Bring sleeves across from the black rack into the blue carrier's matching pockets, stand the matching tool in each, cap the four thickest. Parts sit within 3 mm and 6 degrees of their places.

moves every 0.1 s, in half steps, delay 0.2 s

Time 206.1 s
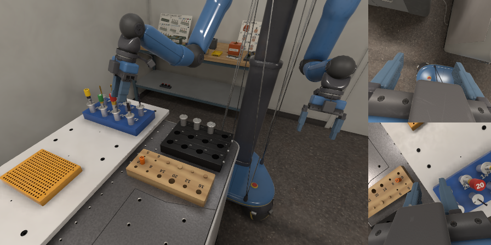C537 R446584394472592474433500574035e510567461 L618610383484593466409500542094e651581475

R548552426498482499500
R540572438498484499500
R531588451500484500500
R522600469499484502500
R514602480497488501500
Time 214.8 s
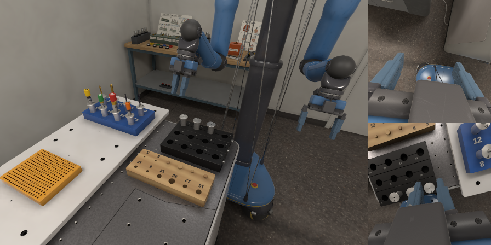C537 R497592420481592467413500550027e543584495 L617610383484593466409500542094e651581475

R522540503499496497500
R506530502
R500510500500498500500
hold
hold
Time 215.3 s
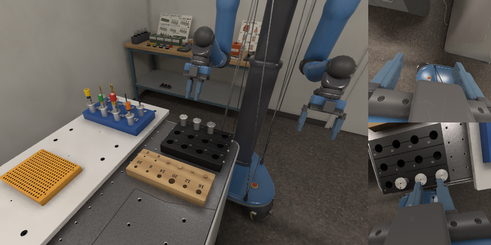C537 R509598422483592466410500544027e549584505 L618610383484593466409500542094e651581475

hold
hold
hold
hold
hold
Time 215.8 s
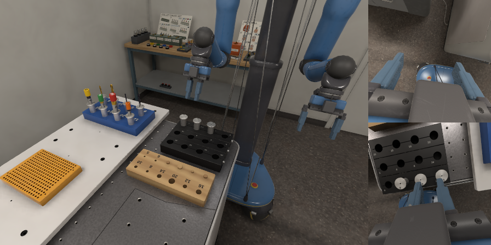C537 R509598422483592465410500544027e549584505 L618610383484593466409500542094e651581475

hold
hold
hold
hold
hold
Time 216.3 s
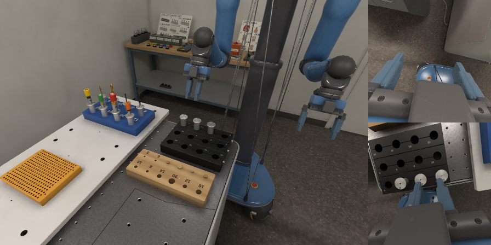C537 R509598422483592465410500544027e549584505 L618610383484593466409500542094e651581475

done
